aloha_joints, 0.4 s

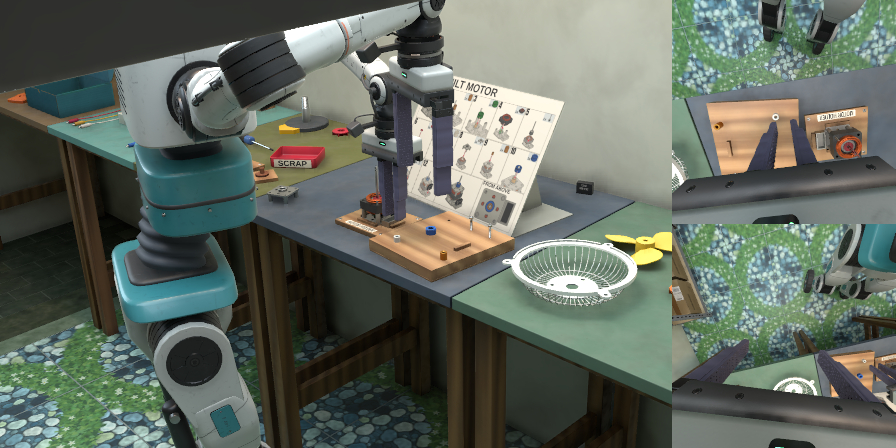R joints 0 111 18 117 -63 95 -148, 331 -386 319, 0 0 -100, 0 100 0, 128. L joints 95 12 -111 91 -85 70 -80, 436 17 86, 0 1 -100, -38 93 1, 24. Torso joints 400. Base. Camera -156 -1532 771, 27 88 -39, 95 -31 -6
[1.661, 0.208, -1.936, 1.596, -1.485, 1.230, -1.401, 0.19, 0.008, 1.937, 0.307, 2.050, -1.101, 1.662, -2.586, 1.00, 0.400, 0.000, 0.000, 0.000]

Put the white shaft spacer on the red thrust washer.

[1.617, 0.150, -1.949, 1.549, -1.516, 1.201, -1.377, 0.19, 0.008, 1.936, 0.306, 2.050, -1.101, 1.662, -2.587, 1.00, 0.400, 0.000, 0.000, 0.000]
